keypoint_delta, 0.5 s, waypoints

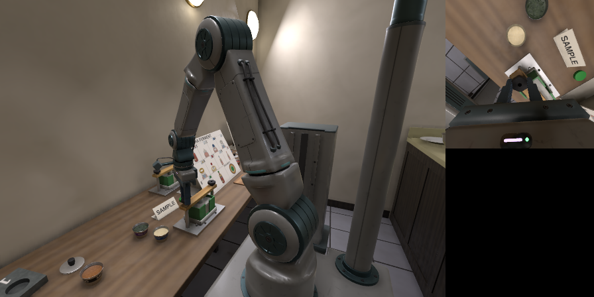R -138 382 682, 0 100 0, -47 0 88, 30. Base. Camera 516, 0 27 96, 100 1 0

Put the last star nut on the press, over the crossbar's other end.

R500500499456501516546500488 B500500500
